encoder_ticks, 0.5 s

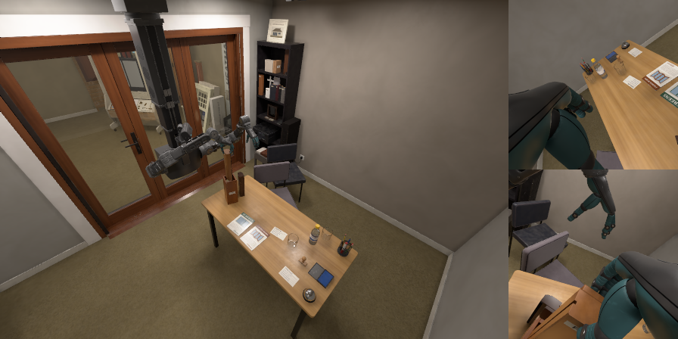R joints 130 -7 -83 68 -60 69 -168, 368 254 570, -1 0 -100, 32 95 0, 43, tips 14 16 125, 21 74 125, 4 75 126, -12 67 122. L joints -6 86 58 105 91 -105 13, 375 514 536, 0 0 -100, -100 0 0, 96, tips 15 12 123, 21 -106 124, 4 -106 125, -13 -107 122. Torso joints 406. Base. Camera 1522 -529 1465, -57 54 -62, 68 73 1
3524,1968,1109,2819,1363,2831,135,43,14,16,125,21,74,125,4,75,126,-12,67,122,1983,3032,2706,3245,3089,851,2192,96,15,12,123,21,-106,124,4,-106,125,-13,-107,122,406,0,0,2048

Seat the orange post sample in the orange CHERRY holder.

3525,1965,1111,2807,1365,2838,128,29,19,61,108,20,44,115,5,58,120,-12,67,122,1983,3032,2706,3245,3088,852,2192,96,15,12,123,21,-106,124,4,-106,125,-13,-107,122,407,0,0,2048
